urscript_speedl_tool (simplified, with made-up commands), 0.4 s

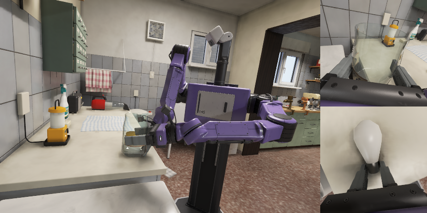R -47 354 733, -39 92 -1, -4 0 100, 33. L -75 211 551, -96 22 18, 18 0 98, 89. Camera 373, 2 17 98, 100 -9 0

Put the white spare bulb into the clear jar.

right: speedl(in_tool([0.025, -0.004, -0.074, 0.01, -0.04, -0.03]), a=5)
right: rq_move(179)
left: speedl(in_tool([0.000, 0.000, 0.000, 0.00, 0.00, 0.00]), a=5)
left: rq_move(52)
